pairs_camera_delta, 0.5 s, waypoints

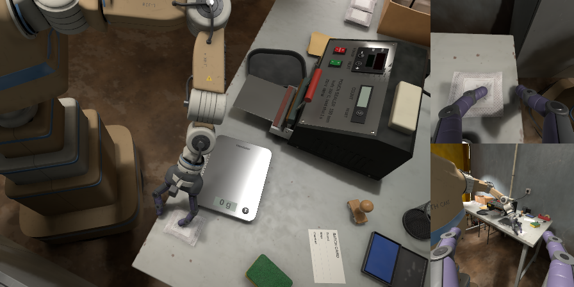R -616 26 518, 95 -20 23, 29 83 -48, 126, tips 0 -74 146, 0 74 147. L -114 183 779, -35 85 40, -91 -41 7, 44, tips 0 29 146, 0 -32 147. Camera 798, 4 -46 -89

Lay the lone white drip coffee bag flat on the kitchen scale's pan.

R: position x=+0 y=+0 z=+0 | L: position x=-42 y=-16 z=+9 rotation rx=-0.1 ry=-0.4 rz=+0.7 grip=-6 index index_x=+0 index_y=+6 index_z=-1
